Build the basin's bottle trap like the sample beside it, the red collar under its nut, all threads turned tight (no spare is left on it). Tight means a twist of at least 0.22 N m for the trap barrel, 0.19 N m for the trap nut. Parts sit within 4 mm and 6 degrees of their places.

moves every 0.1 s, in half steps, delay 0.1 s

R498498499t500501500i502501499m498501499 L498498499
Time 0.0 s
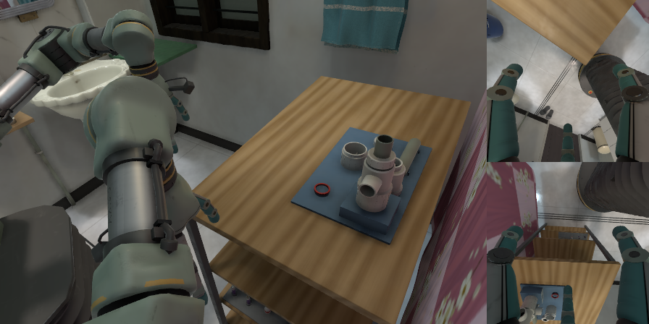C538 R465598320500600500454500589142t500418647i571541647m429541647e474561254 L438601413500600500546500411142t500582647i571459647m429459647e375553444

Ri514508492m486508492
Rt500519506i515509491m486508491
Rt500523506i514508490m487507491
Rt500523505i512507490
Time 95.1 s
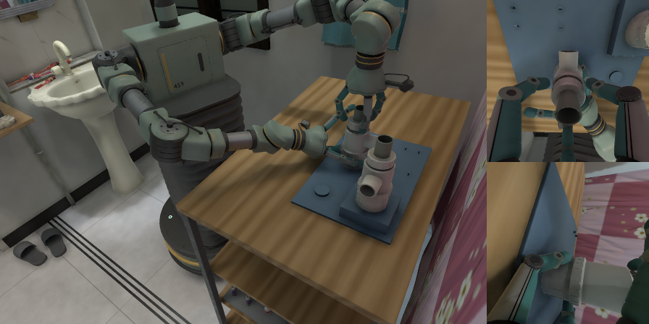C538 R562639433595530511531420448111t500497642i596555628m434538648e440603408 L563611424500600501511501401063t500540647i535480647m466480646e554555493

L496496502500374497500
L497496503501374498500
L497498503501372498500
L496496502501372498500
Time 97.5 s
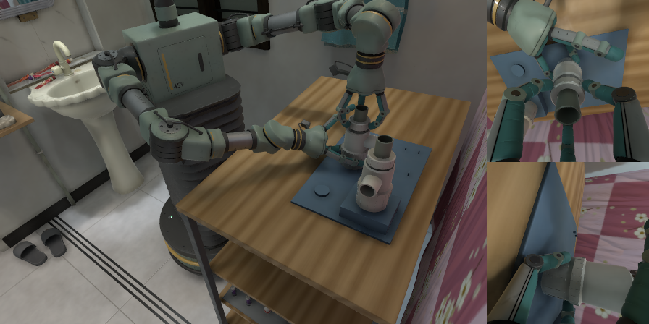C538 R562639433595530511531420448111t500497642i596555628m434538648e440603408 L563611424499600501530499595052t500533647i529483647m470483647e556561493

L496498502500564500500t500485494i481511492m517510493
L496498502500594500500t500476490i471518485m527515487
L497496500499614502500t500475489i469520483m531516484
L496496502499624502500i470520483
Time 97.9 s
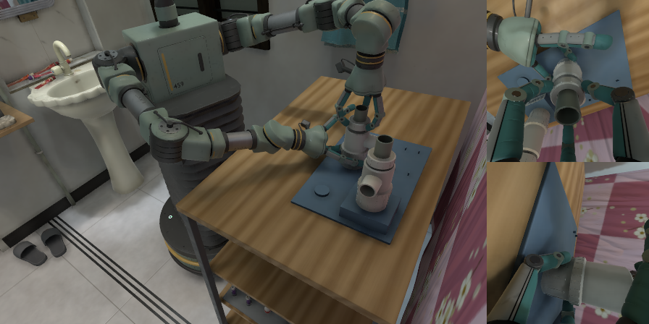C538 R562639433595530511531420448111t500497642i596555628m433538648e440603408 L563611424500600501568499574048t500531646i527483646m471485646e555559493

L496496502499626502500
L496496502500626500500
L496496502500626500500
L496496502500628500500
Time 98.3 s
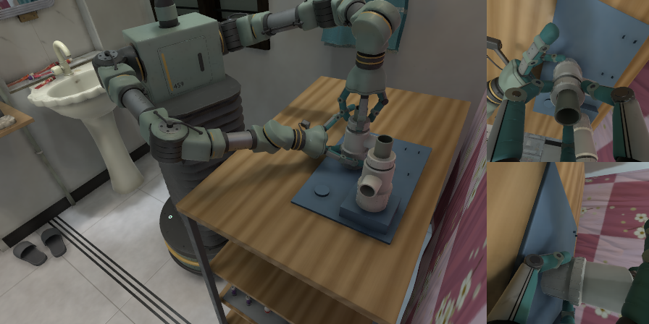C538 R562639433595530511531420448111t500497642i596555628m433538648e440603408 L563611424500600501600500503048t500531646i527483646m472485646e555557493

L497496503499628502500
L497496503499628502500
L497496503499626502500
L497496500500626500500i471520483m531515484
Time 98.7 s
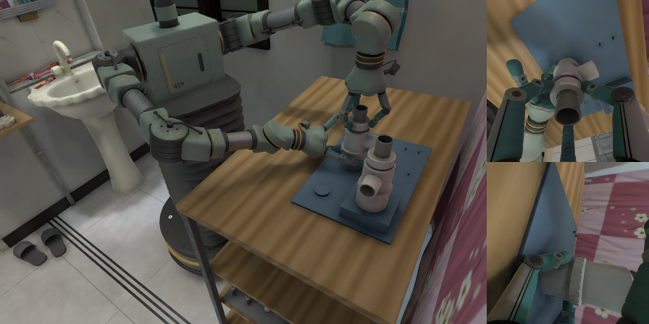C538 R562639433595530511531420448111t500497642i596555628m434539648e440603408 L563611424499600501571501429048t500531646i527483646m472485646e554555494

L497496500500626500500
L496496502500626500500
L496496502500626500500
L496496502500628500500
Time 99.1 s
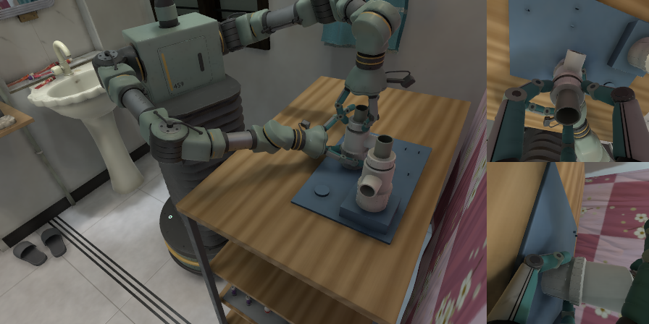C538 R562639433595530511531420448111t500497642i596555628m434539648e440603408 L563611424500600501498501400048t500531646i528483646m472484646e554554494

L496496502499628502500
L499496502499628502500
L497496503499626502500
L497496503500626500500
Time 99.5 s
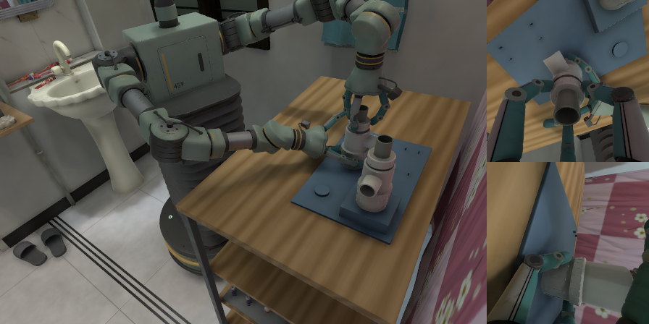C538 R562639433595530511531420448111t500497642i596555628m434539648e440603408 L563612424499600501420500440048t500531646i528483646m472484646e553553494

L496496502500624500500
L497496500500614500500
L497496500500594500500i470520483m531514484
L497496503500560500500
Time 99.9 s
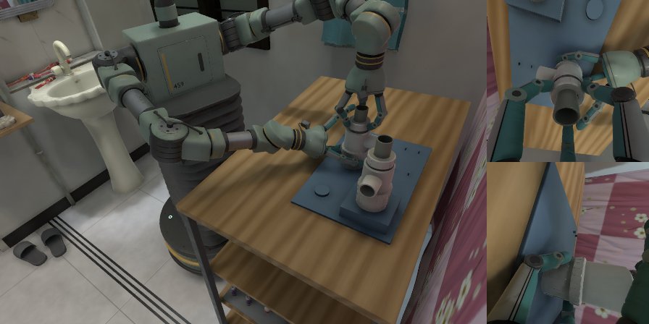C538 R562639433595530511531420448111t500497642i596555628m434538648e440603408 L563612424499600501400499502048t500531646i528483646m472484646e553552493

L496496502
hold
hold
hold
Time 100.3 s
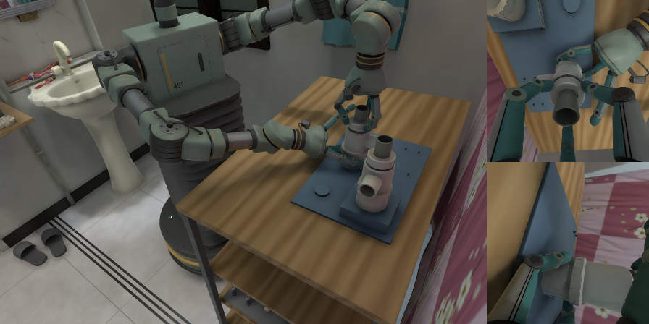C538 R562639433595530511531420448111t500497642i596555628m434538648e440603408 L563612424499600501402499520048t500531646i528484646m473484646e553551493

hold
hold
L496494502
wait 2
L496494502500498500500t500488496i484511494m516508494
L496494502500496500500t500500499i499500500m501500500
L496494502500494500500t500501500i501499500m499499500
L496496502500488500500t500502500i502499500m498499500
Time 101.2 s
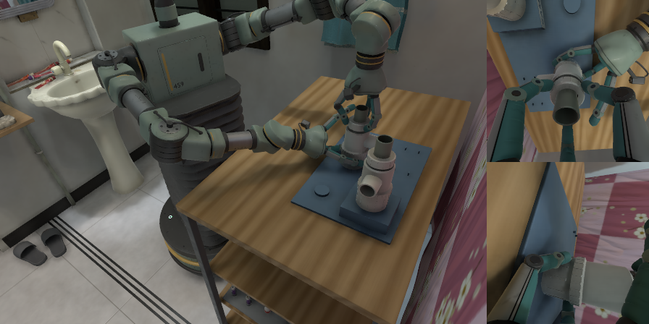C538 R562639433595530511531420448111t500497642i596555628m434539648e440603408 L563611424499600501402499518052t500533646i530483647m471483646e553551493

L497496500501464498500t500503500i502499500m497499500
L499496502501434498500t500506500i504498500m495498500
L499498502500404497500
L497498503500386497500
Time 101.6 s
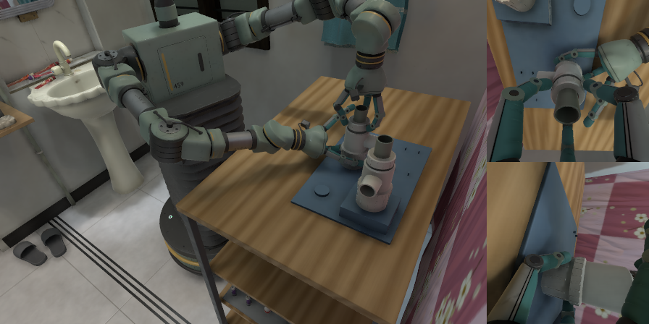C538 R562639433595530511531420448111t500497642i596555628m434539648e440603408 L563611424499600501400500490059t500537646i533481647m468481646e553552493

L496498502500376497500
L496498502501374498500
L496498502501374498500t500501501
L496498502500372497500e502518494
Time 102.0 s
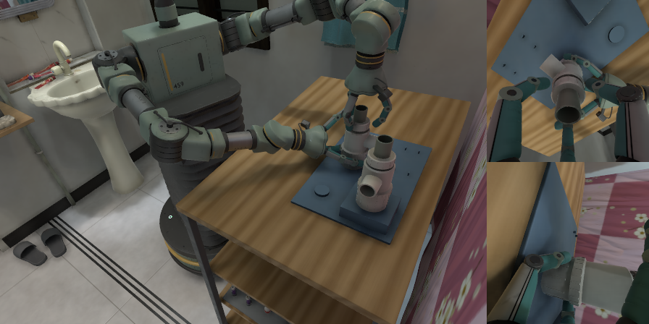C538 R562639433595530511531420448111t500497642i596555628m434539648e440603408 L563611424500600502436501423063t500539646i535480647m466480646e553553493

L496496502500372497500
L497496503498372499500
L497496503500374500500
L496498502501374498500
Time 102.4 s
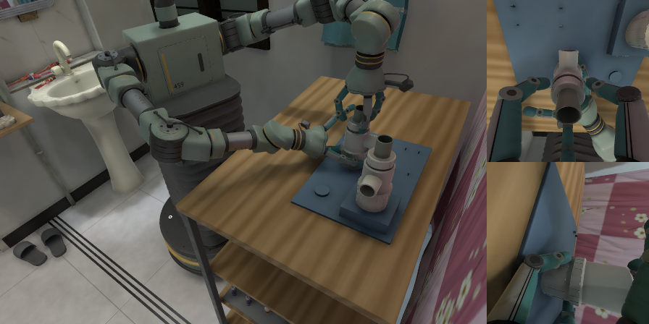C538 R562639433595530511531420448111t500497642i596555628m434539648e440603408 L563611424500600501512501401064t500540647i535480647m466480646e554555494

L494498500501372498500
L497496500500372497500
L497496500500372497500
L496496502501374498500
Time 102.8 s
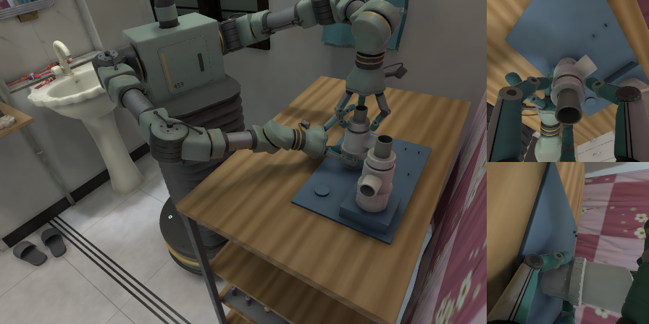C538 R562639433595530511531420448111t500497642i596555628m434538648e440603408 L563611424500600501586501449064t500540647i535480647m466480646e555556494

L496498502501372498500
L496498502501372498500
L499498502501372498500
L496498502501374498500
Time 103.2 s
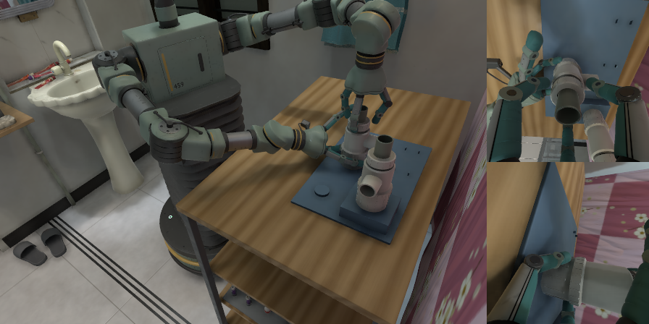C538 R562639433595530511531420448111t500497642i596555628m434538648e440603408 L563611424499600501598500518064t500540647i535480647m466480646e555558493

L496496502500374497500
L496496502500376497500
L496496502500386497500
L499498502501404498500
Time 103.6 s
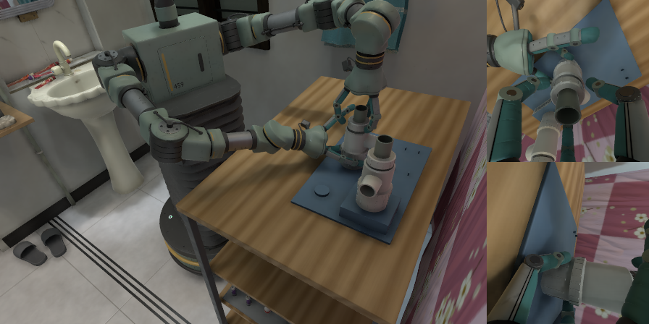C538 R562639433595530511531420448111t500497642i596555628m434538648e440603408 L563611424500600501556499583064t500540647i535480647m466480646e556560493

L496498502500440500500
L497498500500472500500
L496496502
hold
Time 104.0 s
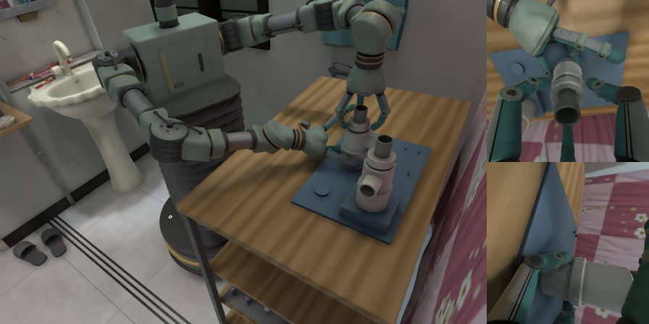C538 R562639433595530511531420448111t500497642i596555628m434538648e440603408 L563611424500600501523499597064t500540647i535480647m466480646e556561493

hold
L496496502500504500500t500494500i495503500m504502501
L496496502500506500500
L497498500500508500500t500494500i495503500m504503500
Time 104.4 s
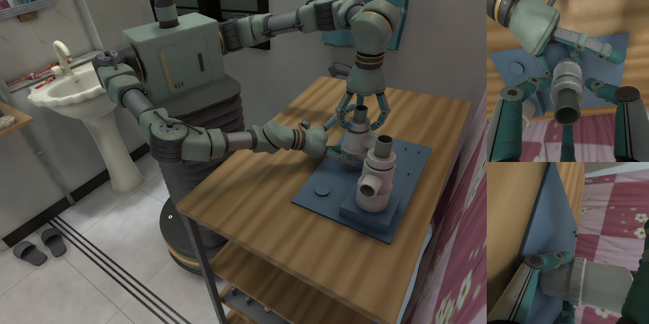C538 R562639433595530511531420448111t500497642i596555628m434538648e440603408 L563611424499600501526499597055t500535647i531483647m469482647e556561493

L497498500500508500500t500494500i495503500m505503500
L497498500500508500500t500494500i495503500m505503500
L497496503500512500500t500498499i498501499m502501499
L497498503500536500500t500489496i486508495m513508495
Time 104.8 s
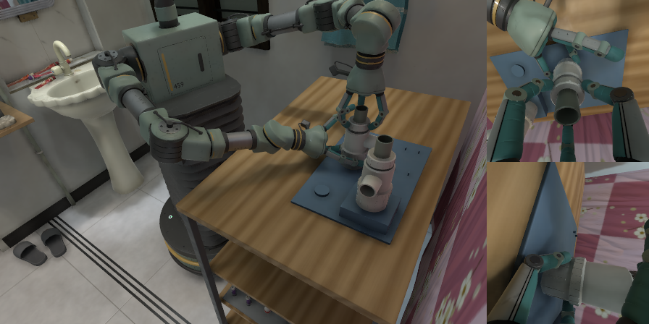C538 R562639433595530511531420448111t500497642i596555628m433538648e440603408 L563611424499600502532499595051t500533647i529483647m470483647e555560493

L496498502500564500500t500480492i475515488m525514488
L497496500499594502500t500474489i469519483m532518483
L496496502499614502500
L496496502499624502500
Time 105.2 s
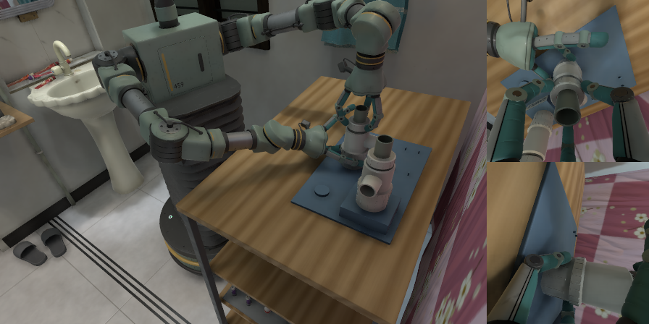C538 R562639433595530511531420448111t500497642i596555628m433538647e440603408 L563611424499600502574500567048t500531646i527484646m471484646e555559493

L496496502499626502500
L496496502499626502500
L496496502499626502500
L496496502499626502500
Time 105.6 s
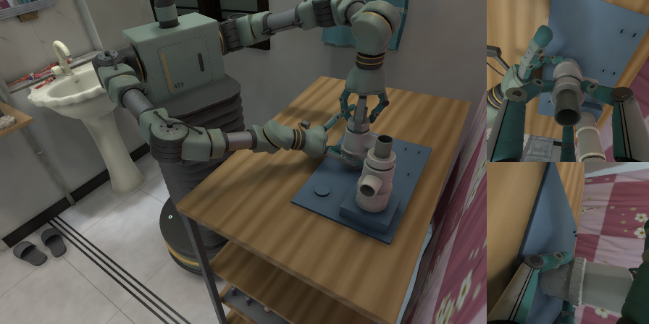C538 R562639433595530511531420448111t500497642i596555628m434538648e440603408 L563612424499600501600501493048t500531646i527484646m471484646e555557493

L497496500499628502500
L496496502499628502500
L496496502500626500500
L496496502500626500500m532516484
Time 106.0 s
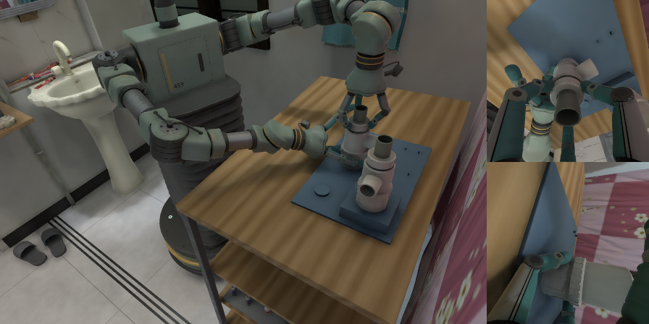C538 R562639433595530510531420448111t500497642i596555628m434539648e440603408 L563612424500600501556501417048t500531646i527484646m471484646e554555493

L496496502499626502500
L497496503500628503500
L497496503499628502500
L496496502499626502500
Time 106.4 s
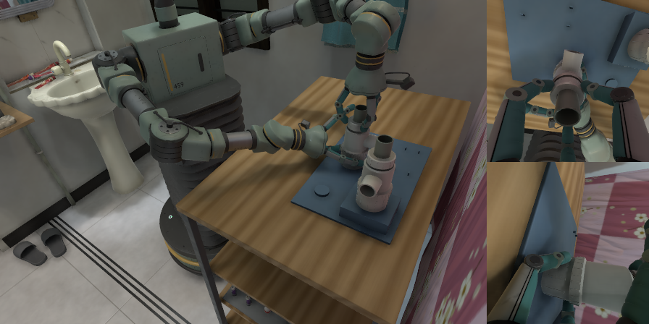C538 R562639433595530511531420448111t500497642i596555628m434539648e440603408 L563612424499600501478501402048t500531646i528484646m472483646e554554493

L496496502500626500500
L497496503500626500500
L496496502500628500500
L497496503500628503500
